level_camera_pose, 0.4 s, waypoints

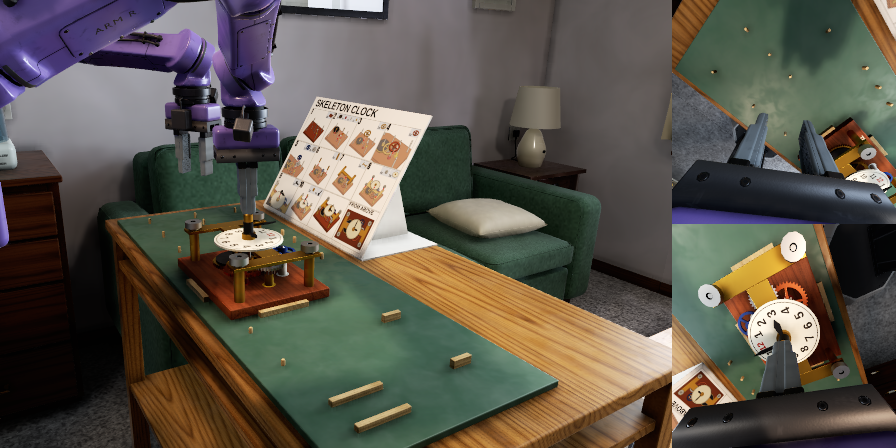R -133 242 865, 1 100 1, -96 1 -29, 0. L -267 231 1087, 0 100 0, 93 0 -38, 40. Base. Camera 1179, 1 30 95, 100 -3 0
R467561466501600501404501471000 L433558522500600500593500462040 B500500500

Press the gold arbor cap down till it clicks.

R467560466500600500404500470000 L434558522500600500593500462040
